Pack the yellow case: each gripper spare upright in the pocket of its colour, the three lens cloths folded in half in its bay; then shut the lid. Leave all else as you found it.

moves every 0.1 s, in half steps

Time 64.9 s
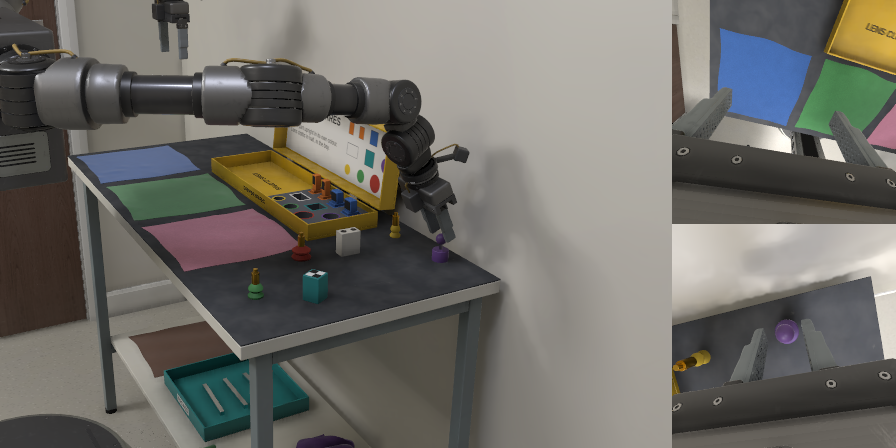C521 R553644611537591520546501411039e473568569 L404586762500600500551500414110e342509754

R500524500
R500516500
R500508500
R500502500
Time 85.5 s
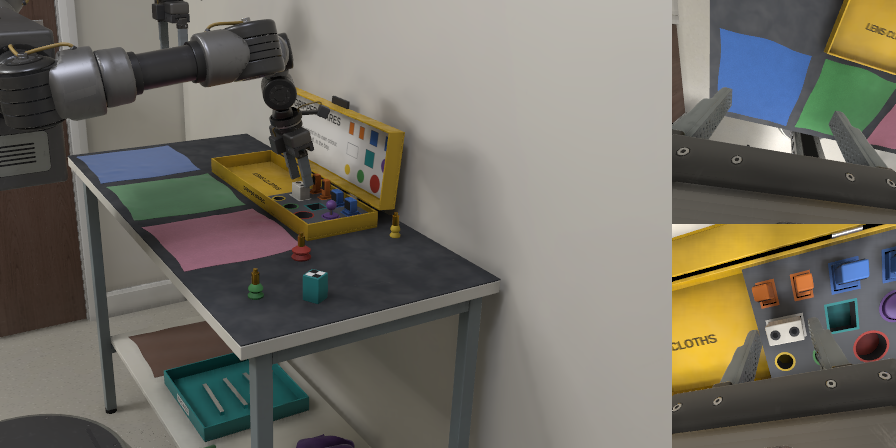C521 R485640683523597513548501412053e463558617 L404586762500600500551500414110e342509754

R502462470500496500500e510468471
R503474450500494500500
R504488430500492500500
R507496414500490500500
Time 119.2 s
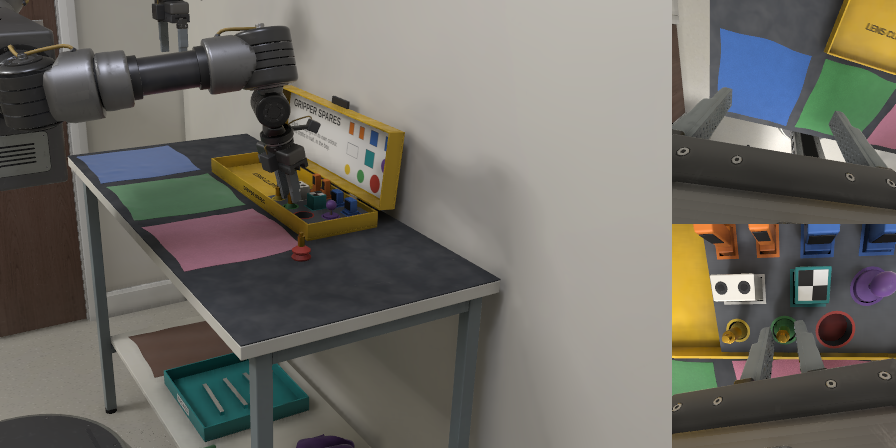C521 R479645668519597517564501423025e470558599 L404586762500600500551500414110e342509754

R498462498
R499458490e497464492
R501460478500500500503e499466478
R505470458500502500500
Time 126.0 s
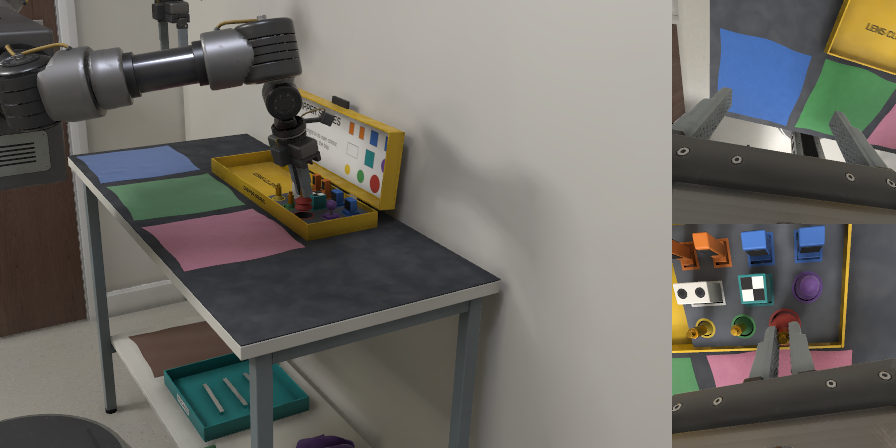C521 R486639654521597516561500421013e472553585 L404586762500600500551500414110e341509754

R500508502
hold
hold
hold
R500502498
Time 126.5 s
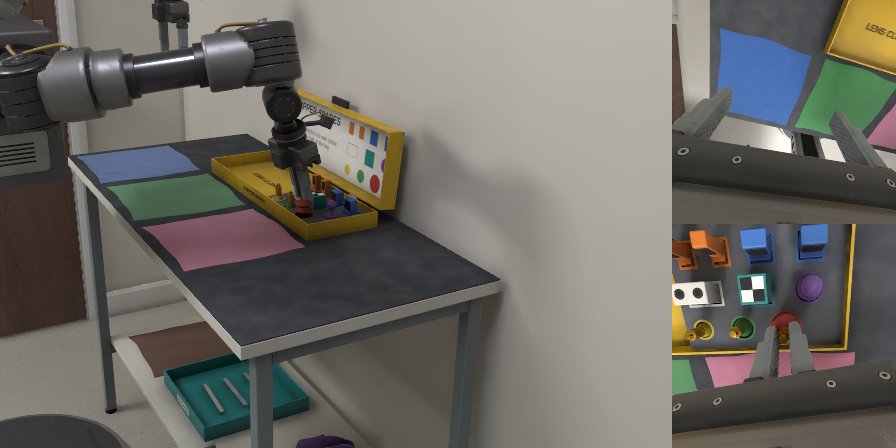C521 R486640654521596516561500421013e472554585 L404586762500600500551500414110e341509754

R500504500
R498510500498500500500
R498514500
R500518500
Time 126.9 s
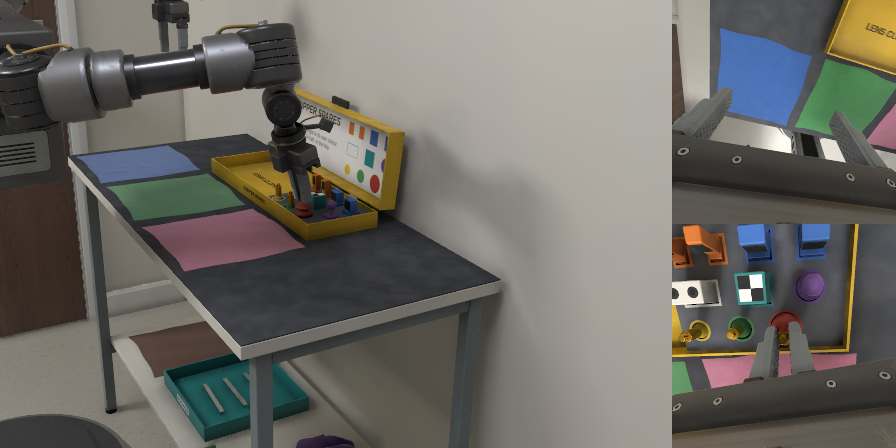C521 R486642654521597516562499421013e472555586 L404586762500600500551500414110e341509754

R500518500
R500516498
R500514498
R500512500
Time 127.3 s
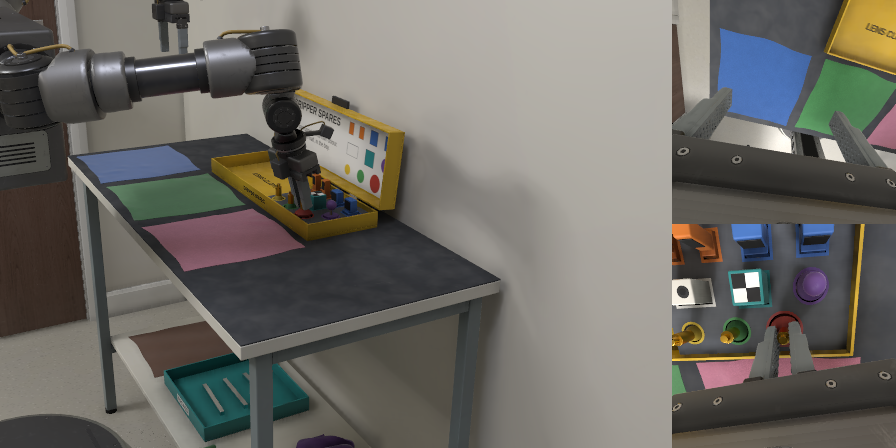C521 R486645654521597516562500421013e472558586 L404586762500600500551500414110e341509754

R500510500
hold
hold
hold
R500500500500500500512
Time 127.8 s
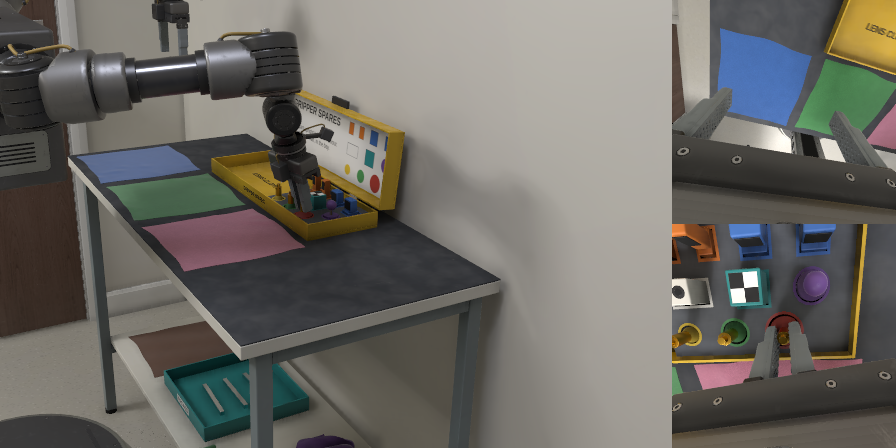C521 R486646654521597516561499421013e472559587 L404586762500600500551500414110e341509754

hold
hold
hold
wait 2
R498492500 L503504490500504500495
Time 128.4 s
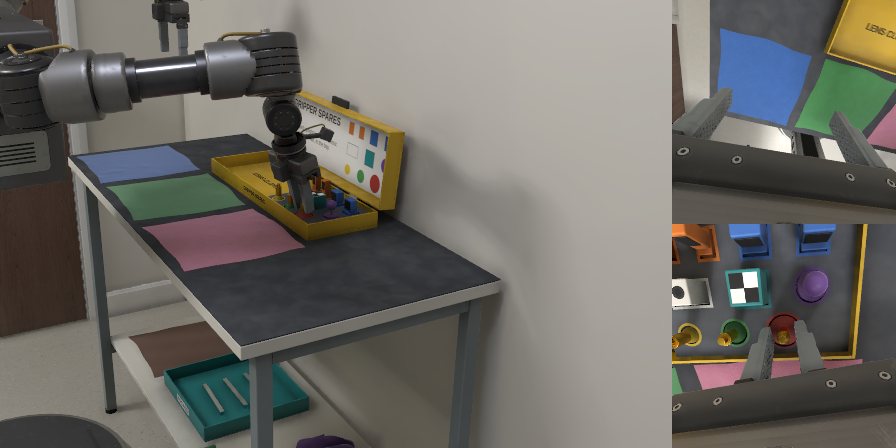C521 R486646654521597515561499421025e472559587 L404586762500600500551500414110e342509754

R500482500 L505508476500510500491
R500470498e496472498 L513514457500520500500
R500460498500500500503e496470494 L518520439500526500495
R498454496500496500500e497470490 L521526427500532500500
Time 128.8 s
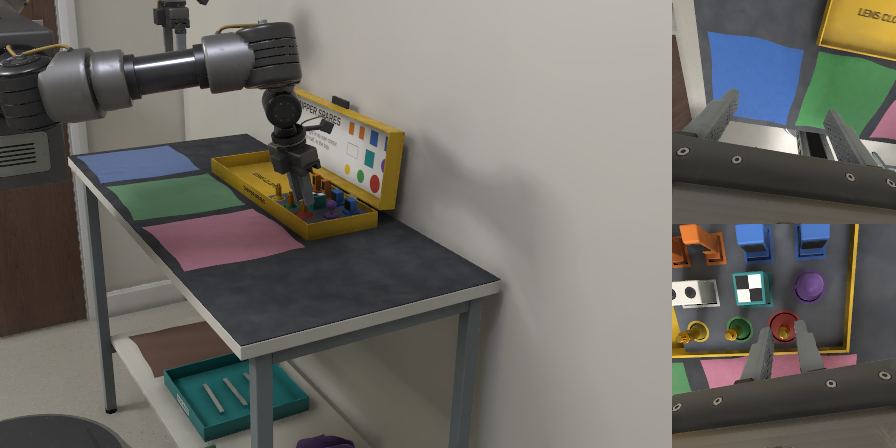C521 R486641654521597516561499421025e472554586 L406589754500600500541500409096e344509753

R494456494498492502504e497472488 L521528421500534500495
R489468487498486502500e497476484 L521528419500536500500
R483480479496480502500 L523528419500536500495
R480490473494472502500 L523528419498534500500
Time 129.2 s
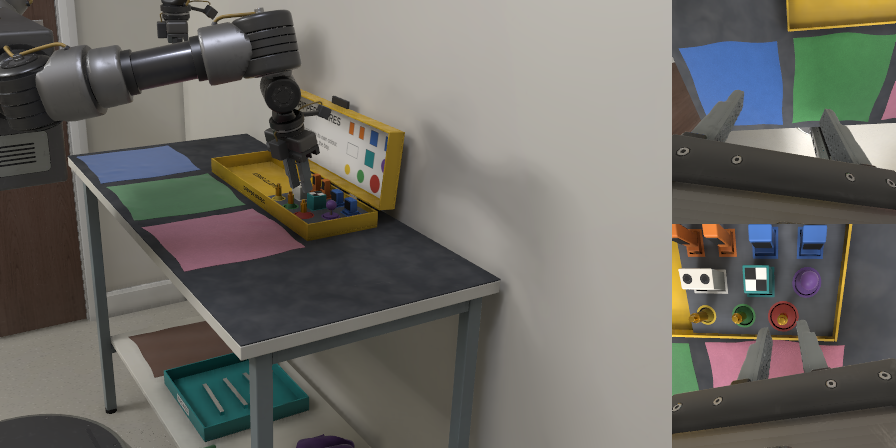C521 R484634652519597516569499427029e471550583 L411594738500600501517501401086e350510750

R478496469494468502504 L523530417498534500496
R476500468494466502500 L523528417498536500500e544502471
R476500466494466502500 L523528419500536500495
R474498466492466502500 L523528419500536500500
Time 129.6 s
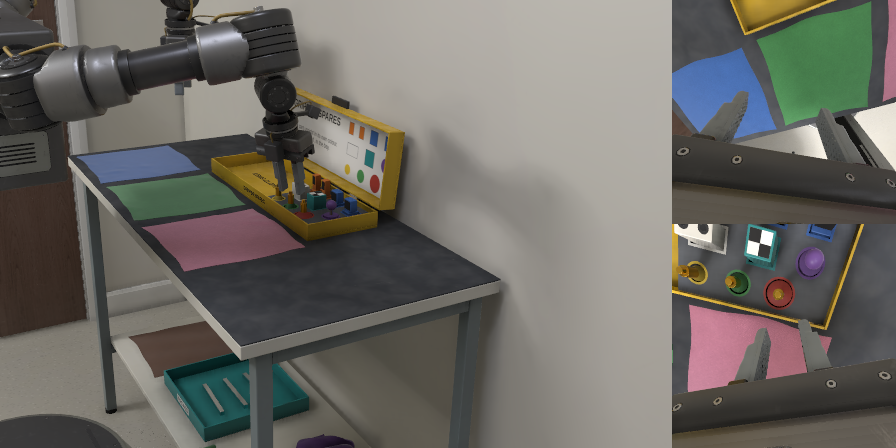C521 R480634646515598516582497443033e471549577 L415600723500600500495500400077e360511744

R476498466492466502505 L523530419500536500495
R476500468494468502500 L523528421498534500500
R476500468494468502500 L523528421498534498496e547508457
R474500466494466502500 L523528419498536498500
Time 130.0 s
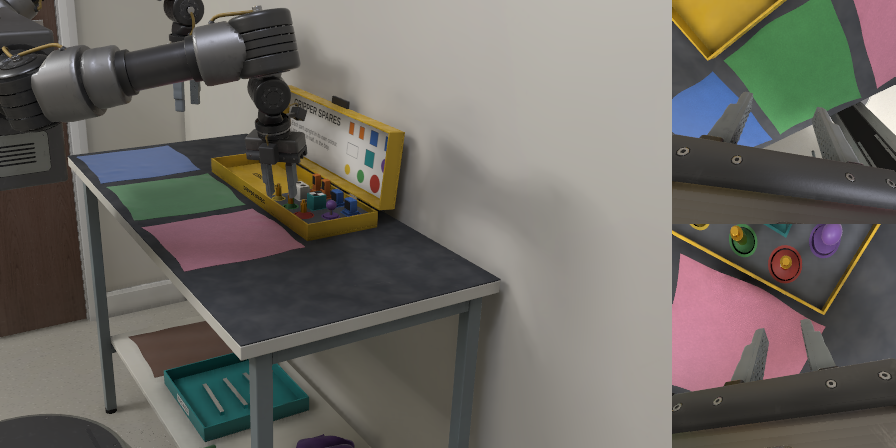C521 R474634639510599514594495466038e471548571 L420606705500600500468500405068e370513736

R476498466492466502504 L521528419500536500495
R476500466492468502500e497490482 L521528419500534500500
R476500468494466502500e495488482 L523530419500534500495
R476500468494466502500 L523530419500536500500
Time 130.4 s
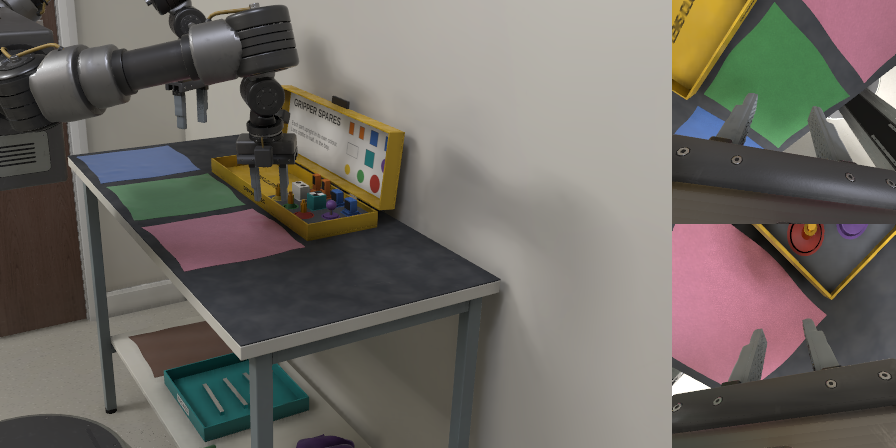C521 R469634632506599511599495490042e470546567 L425612688500600500445500416058e380516725

R476498466494468502504 L523528419500536500495
R476498466492468502500 L523528419498536500500e538514434
R476498466492466502500 L523528419498536498497
R476498466494466502500 L521530421500534498500
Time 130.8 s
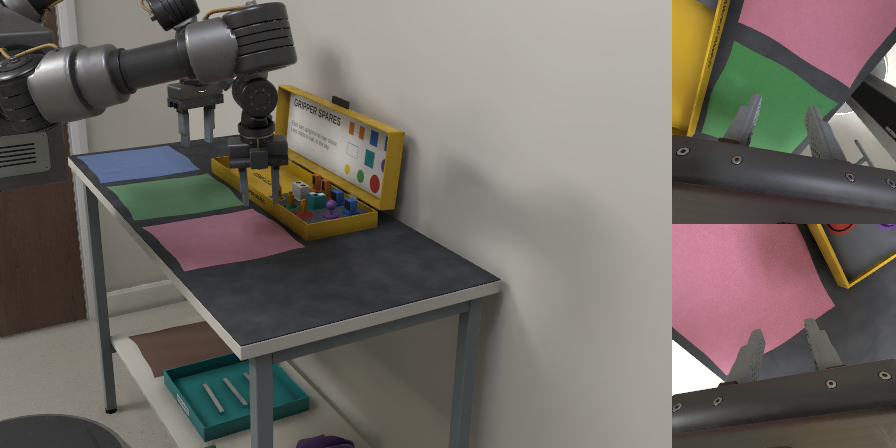C521 R465633625503600507599496514046e470545563 L429618672500600500426500433050e388519711

R476500466494466504504 L521530423500534500500
R476500466494466504500 L518536435500528500500
R478500467494468502500e493484492 L515544453500520500500
R478508471494472502500 L508556472498512498500
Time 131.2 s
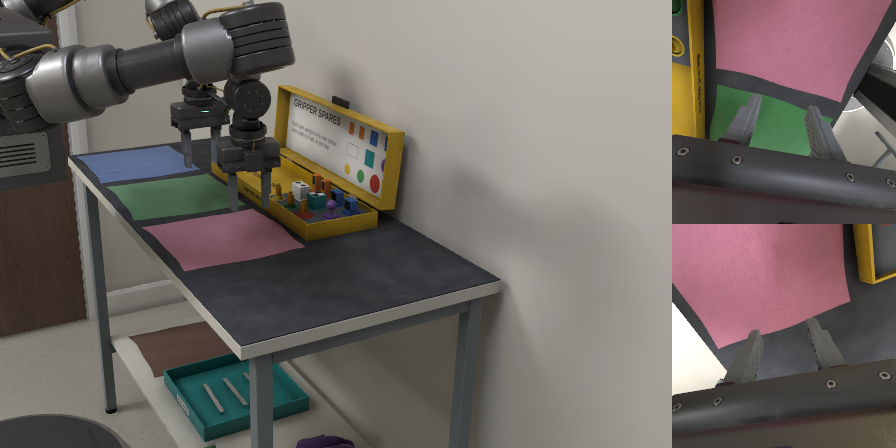C521 R460633618500600503593499537050e469544560 L433626658499600501414500449050e395525699

R481518479494476502500 L503564490498506498500
R489536485496484500500 L500570498e526558504
R495550492498492500500 L502570500500500500500e526564508
R498556496 L500566500e523568509
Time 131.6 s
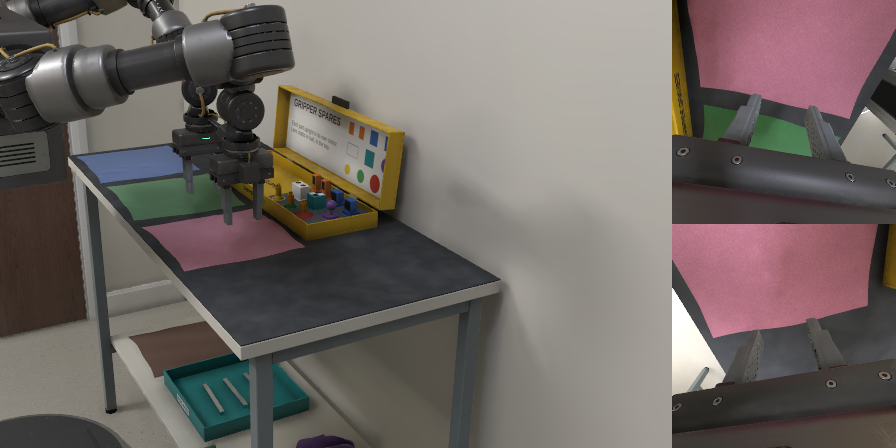C521 R457640615500600500588500548050e470547560 L434640657500600500413500451050e400536698

R498556500500498500500 L500560500e519564511
R498542502 L498546500e513552509
R500528500 L498530502e507534508
R500512500 L498514500e504518504
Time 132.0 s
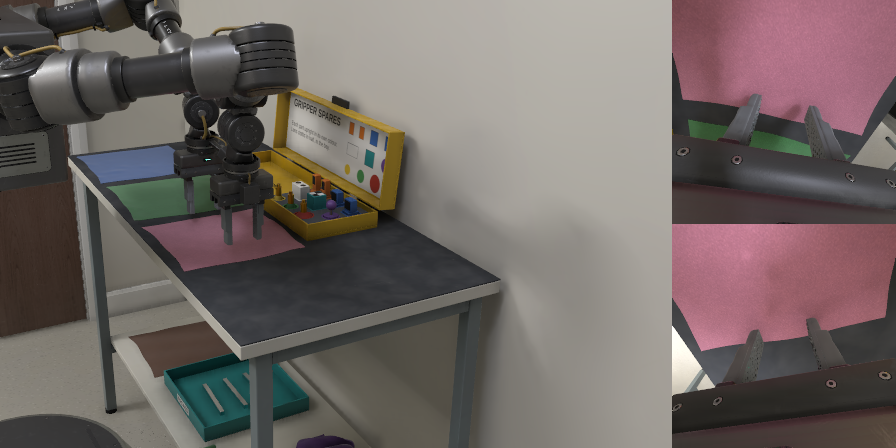C521 R457649615500600500587500549050e471553562 L433650657500600500413500452050e403547700

Le502508502
L500500500
hold
hold
hold
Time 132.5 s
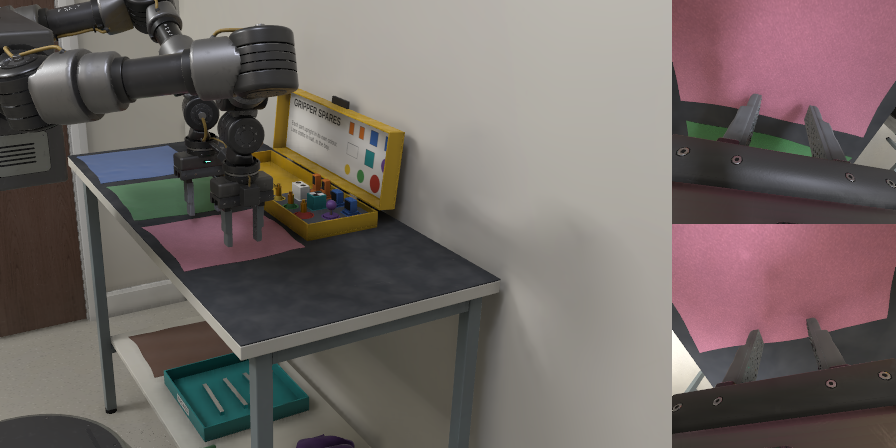C521 R457649615500600500587500549050e471553562 L433650657500600500413500451050e403548701

R500504500 L500502500
R500510500 L500508500
R500518500 L500516500
R500524500 L498522500
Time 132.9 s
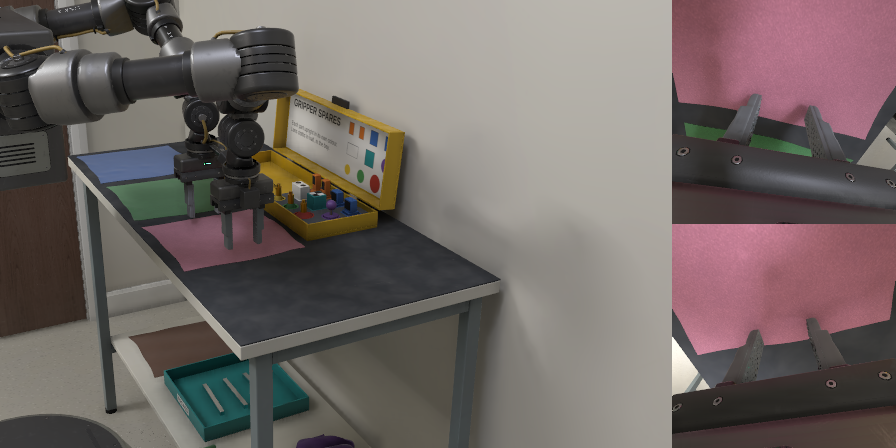C521 R457651615500600500587500549050e472555562 L434652657500600500413500451050e403549701

R500524500498502500500 L498522500
R500520500 L498518500e504522502
R498514500 L500512502e504524504
R498508500 L500508502e502518508
